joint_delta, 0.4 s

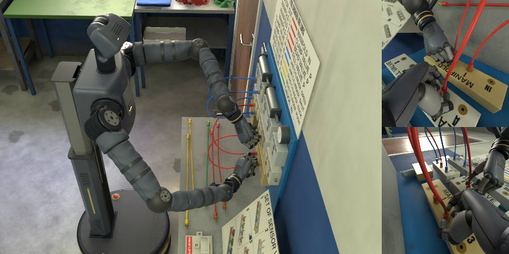R joints 48 36 -77 68 29 35 -5, 663 -91 931, 80 46 -40, -5 70 71, 10, tips 17 29 107, 17 65 108, 7 43 74, -10 40 66, -21 39 59. L joints 95 10 -106 83 55 -52 -30, 662 -36 1044, 80 33 -50, -1 85 53, 10, tips 17 -29 106, 18 -65 108, 7 -43 74, -10 -40 66, -22 -39 59. Torso joints 758. Base. Camera 407 -1213 2197, -2 73 -68, 100 4 1

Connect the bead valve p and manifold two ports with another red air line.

R484516512536505485483496t500501499i500497499m500500499r500500500l500500500 L500500500499500500499501t500501500i500500500m499500500r500500500l500500500 B500500500
